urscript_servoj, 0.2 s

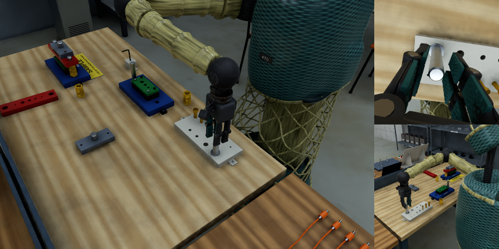R joints 100 18 85 110 -82 -85 104, 596 134 924, 1 0 -100, -22 -98 0, 32. Torso joints 561. Base. Camera 1162 624 1632, -50 -56 -67, -75 66 1
servoj([1.7465, 0.3072, 1.4794, 1.9150, -1.4308, -1.4822, 1.8130])
rq_move(183)
set_torso([0.561])
set_base([0.000, 0.000, 0.0000])

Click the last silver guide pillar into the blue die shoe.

rq_move(252)
set_base([0.000, 0.000, -0.0001])
